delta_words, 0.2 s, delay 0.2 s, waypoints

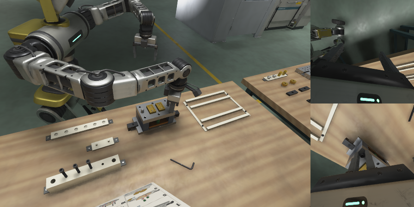R 116 519 502, 0 100 0, -25 0 -97, 19. L -23 469 855, 0 100 0, 99 0 -15, 106. Base. Camera 627, 5 70 71, 100 -8 0

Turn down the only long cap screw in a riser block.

R right 0 ccw 25 close 19 L away 1 B500500500
